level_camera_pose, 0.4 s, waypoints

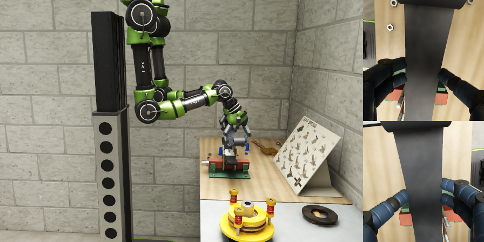R 250 398 1255, -2 99 -14, -100 -2 6, 38, tips 0 -26 144, 12 29 147, -12 29 146. L 263 400 1510, 0 99 14, 100 1 -5, 38, tips 0 27 144, 12 -28 146, -12 -28 146. Base. Camera 1435, 0 23 97, 100 -1 0
R562600564498599486400498506038t500500500i500500500m500500500 L566600627500599514600501495038t500500500i500500500m500500500 B500500500

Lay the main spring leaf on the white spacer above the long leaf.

R559600564497599486400498506023t500537481i500465486m500467487 L562600628499599514600502495023t500462480i500534486m500532488
